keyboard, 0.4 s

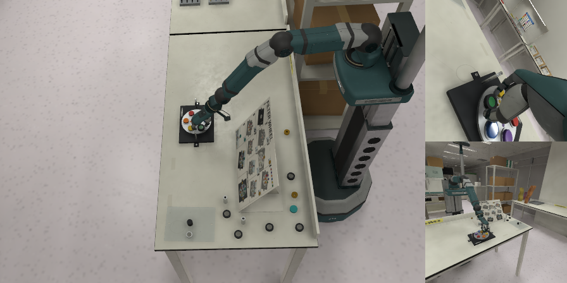R -148 1621 1072, -6 99 15, -94 -1 -34, 24, tips 15 20 124, 15 74 125, 6 44 73. Base. Camera 2565, -5 85 52, 100 6 0

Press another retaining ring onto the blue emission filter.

> d33 r52 s17 i1 q3 x1
